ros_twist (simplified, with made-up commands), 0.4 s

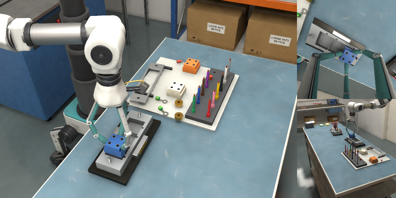R 494 -476 83, 1 -6 -100, 5 -100 6, 41, tips 0 -21 198, 26 15 199, -26 15 199. Base. Camera 868 -935 754, -37 64 -67, 89 46 -5

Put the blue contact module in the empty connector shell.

twist: {linear: {x: 0.000, y: 0.000, z: -0.016}, angular: {x: 0.00, y: 0.00, z: 0.00}}
gripper: {position: 0.025}
thumb: {thumb_x: 0.000, thumb_y: 0.000, thumb_z: 0.000}
index: {index_x: 0.000, index_y: 0.000, index_z: 0.000}
middle: {middle_x: 0.000, middle_y: 0.000, middle_z: 0.000}
cmd_vel: {linear: {x: 0.000, y: 0.000}, angular: {z: 0.000}}
